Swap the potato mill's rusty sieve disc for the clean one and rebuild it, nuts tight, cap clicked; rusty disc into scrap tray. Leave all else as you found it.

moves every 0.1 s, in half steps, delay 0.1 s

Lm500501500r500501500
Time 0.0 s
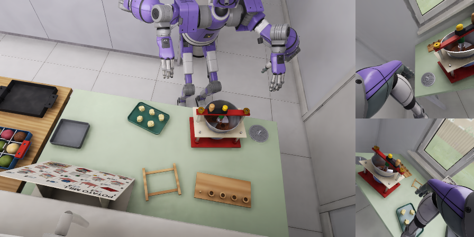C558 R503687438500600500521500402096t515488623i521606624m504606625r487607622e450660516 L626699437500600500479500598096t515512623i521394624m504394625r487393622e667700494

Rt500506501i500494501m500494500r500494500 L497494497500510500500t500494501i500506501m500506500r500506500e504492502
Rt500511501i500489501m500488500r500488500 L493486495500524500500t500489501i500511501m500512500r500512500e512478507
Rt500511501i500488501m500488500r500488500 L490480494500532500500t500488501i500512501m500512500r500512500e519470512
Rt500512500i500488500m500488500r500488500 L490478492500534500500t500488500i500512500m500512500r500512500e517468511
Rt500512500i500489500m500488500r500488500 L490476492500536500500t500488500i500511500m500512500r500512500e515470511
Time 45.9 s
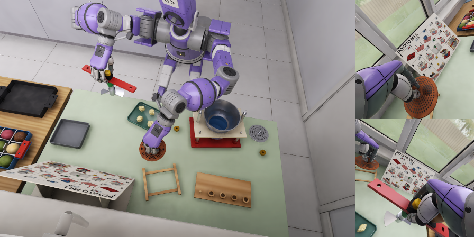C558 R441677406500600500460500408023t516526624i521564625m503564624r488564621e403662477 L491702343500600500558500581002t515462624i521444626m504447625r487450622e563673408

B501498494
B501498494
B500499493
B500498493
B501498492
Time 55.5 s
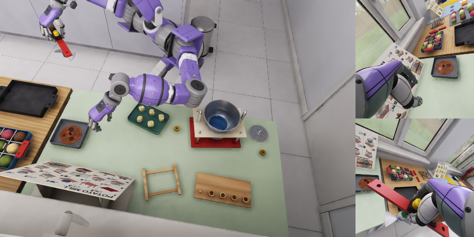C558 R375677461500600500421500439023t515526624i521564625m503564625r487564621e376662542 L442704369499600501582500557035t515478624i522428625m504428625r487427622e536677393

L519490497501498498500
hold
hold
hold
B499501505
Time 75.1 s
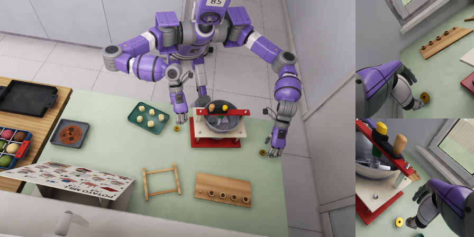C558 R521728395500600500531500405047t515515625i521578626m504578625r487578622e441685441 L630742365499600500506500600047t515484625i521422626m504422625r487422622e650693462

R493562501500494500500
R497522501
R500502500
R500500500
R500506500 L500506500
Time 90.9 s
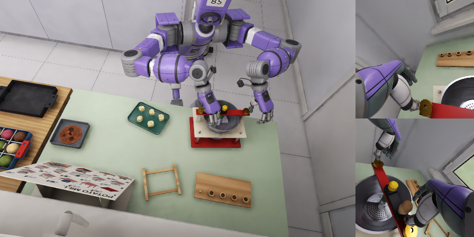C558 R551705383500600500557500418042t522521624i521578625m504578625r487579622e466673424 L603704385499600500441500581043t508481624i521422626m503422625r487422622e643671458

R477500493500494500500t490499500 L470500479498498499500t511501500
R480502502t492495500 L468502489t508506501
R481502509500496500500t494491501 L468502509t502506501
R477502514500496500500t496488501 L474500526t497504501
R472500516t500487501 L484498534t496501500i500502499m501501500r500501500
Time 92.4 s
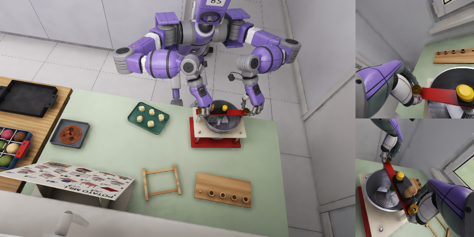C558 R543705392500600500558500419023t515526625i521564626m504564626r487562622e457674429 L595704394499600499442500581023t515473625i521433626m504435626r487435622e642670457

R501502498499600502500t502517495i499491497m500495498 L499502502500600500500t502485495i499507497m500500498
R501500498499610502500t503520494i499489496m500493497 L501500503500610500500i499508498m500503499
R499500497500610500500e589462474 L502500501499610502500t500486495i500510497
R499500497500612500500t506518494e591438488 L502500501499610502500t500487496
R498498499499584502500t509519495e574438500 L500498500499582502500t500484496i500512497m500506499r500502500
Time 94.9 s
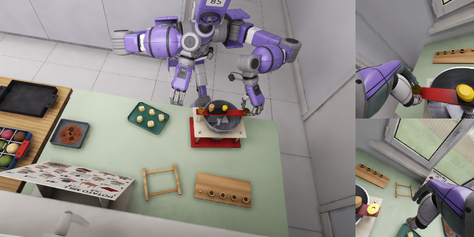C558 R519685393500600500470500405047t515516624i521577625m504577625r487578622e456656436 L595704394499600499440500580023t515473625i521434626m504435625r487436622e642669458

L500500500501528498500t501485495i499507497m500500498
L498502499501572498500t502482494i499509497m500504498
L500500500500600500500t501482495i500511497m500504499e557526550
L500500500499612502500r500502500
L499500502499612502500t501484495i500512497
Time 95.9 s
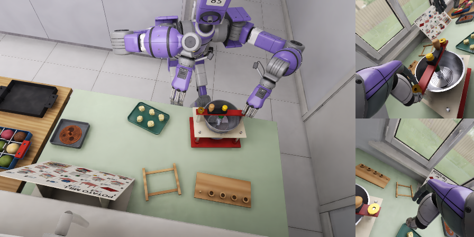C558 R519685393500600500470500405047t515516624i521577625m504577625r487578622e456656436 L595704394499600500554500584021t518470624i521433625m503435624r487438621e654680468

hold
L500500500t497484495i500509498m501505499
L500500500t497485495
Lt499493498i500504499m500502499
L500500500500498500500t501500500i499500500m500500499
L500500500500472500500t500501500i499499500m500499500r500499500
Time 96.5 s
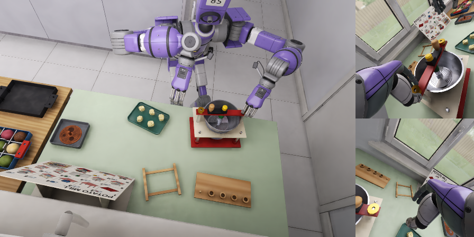C558 R519685393500600500470500405047t515516624i521577625m504577625r487578622e456656436 L595704394499600500554500584022t517470624i521434625m503433625r487438621e654679468

L501500498501430498500t500501500i500498500m500498500r500498500
L501500498501400498500t500502500i500498500m500498500r500497500
L501500498500390500500t500503500i500497500m500497500r500496500
L501500498500390500500t500506500i500495500m500497500r500492500e454460459
L501500498498390499500t499502500i500499500m501499501r500496500
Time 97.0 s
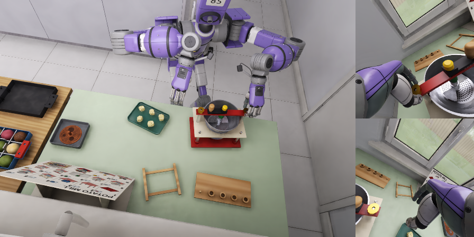C558 R519685393500600500470500405047t515516624i521577625m504577625r487578622e456656436 L595704394498600500484499599030t516474624i521430625m503430625r487434621e651674465

L501498498499416497500t499496500i500507500m501506500r500504500
L500500500501460498500t499495500i500511500m500511500r500504500
Lt499496500i500505500m500505500r500504500
Lt500501500i500500499m500504500r500504500
L499500502500528500500t500494499i500505499m500500499r500507500
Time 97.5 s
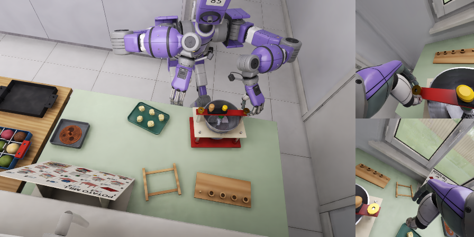C558 R519685393500600500470500405047t515516624i521577625m504577625r487578622e456656436 L595704394499600499440500580024t515474625i521434626m504436625r487435621e642669457

L497502501500570500500t501487497i499510498m500502499
L499502502500600500500t501483495i499512497m500504498e556526549
L499500502500612500500i500513496
L497500503499612502500t496485495i500515495m501505498
L501500503499610502500t494485496m501507498
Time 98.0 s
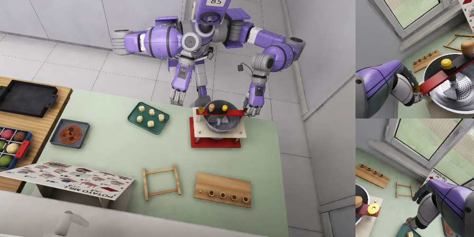C558 R519685393500600500470500405047t515516624i521577625m504577625r487578622e456656436 L595704394500600500520500598019t521469623i521435626m503436625r487441621e653676467

L504500502499582502500t493486496e510518508
L502498501499538502500t491486496
Lt488487495m501507497
L502500501502502501500
Lt486488495m502507497
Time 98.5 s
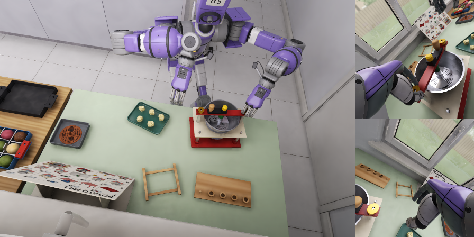C558 R519685393500600500470500405047t515516624i521577625m504577625r487578622e456656436 L595704394499600500554501584017t524468623i522436625m503437625r487441621e655678469

Lt489489496
Lt493494499i500506499m501503499
Lt500499500i500499500m499500500
L501486503t500501500m500499500r500499500
L502466501t499502500i500499500m500498500r500498500
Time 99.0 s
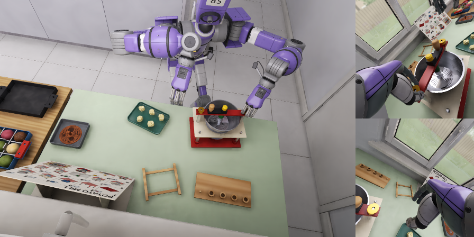C558 R519685393500600500470500405047t515516624i521577625m504577625r487578622e456656436 L595704394499600500554500584019t525469623i522434626m502436625r487441621e655678469

L508440501500498500500t499502500i500499500m500498500r500497500
L523426503500494500500t497506501i500495500m500495500r500492500
L549432507500486500500t495512501i499490500m501490500r500485500
L576454510500476500500t494512501i499490500m501490500r500485500
L591472511500472500500t495508500m501493500
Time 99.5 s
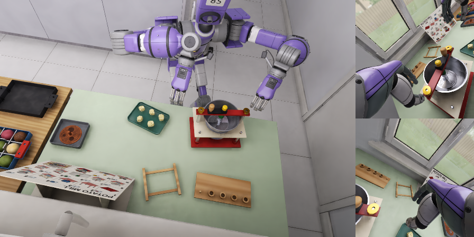C558 R519685393500600500470500405047t515516624i521577625m504577625r487578622e456656436 L602689395499600500547501588037t520478624i521426626m503427625r487429621e654672470

L596476514501470498500t496504500e527492546
L572482510501478498500e517488533
L533492505500490500500
hold
hold
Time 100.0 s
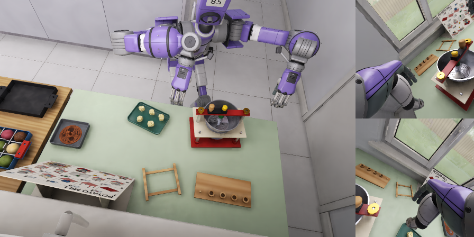C558 R519685393500600500470500405047t515516624i521577625m504577625r487578622e456656436 L619684398498600500531501595047t516484625i521422626m504422625r487422621e659671478

hold
R500500500
hold
hold
hold
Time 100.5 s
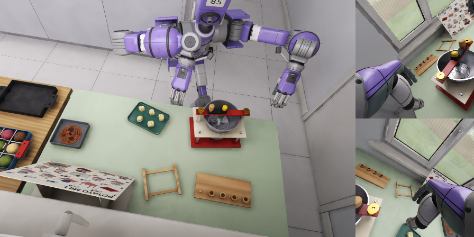C558 R519685393500600500470500405047t515516624i521577625m504577625r487578622e456656436 L619685398499600500531500595047t516484625i521422626m504422625r487422621e659671478

hold
hold
hold
hold
hold
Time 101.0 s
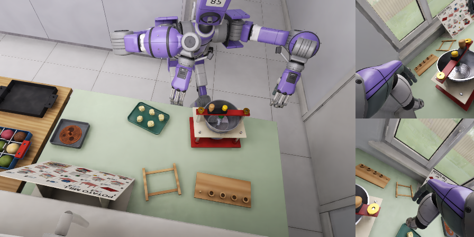C558 R519685393500600500470500405047t515516624i521577625m504577625r487578622e456656436 L619685398499600500531500595047t516484625i521422626m504422625r487422621e659671478

done
